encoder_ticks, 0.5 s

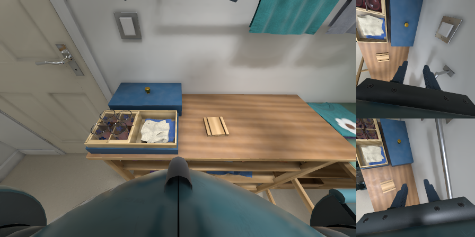R joints 121 31 -72 78 -81 98 -41, 515 -127 429, 45 26 -85, 88 0 47, 42. L joints 141 30 -105 76 -59 81 -47, 518 120 431, 45 -27 -85, 88 0 47, 41. Torso joints 321. Base. Head 0 48. Camera 107 1 427, 67 0 -74, 0 -100 0
3421,2405,1226,2936,1121,3164,1583,42,3648,2393,853,2918,1375,2970,1514,41,321,0,0,2048,2049,2595

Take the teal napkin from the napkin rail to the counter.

3421,2406,1226,2936,1122,3164,1583,42,3649,2393,853,2918,1375,2970,1514,41,321,2,-70,2048,2049,2594
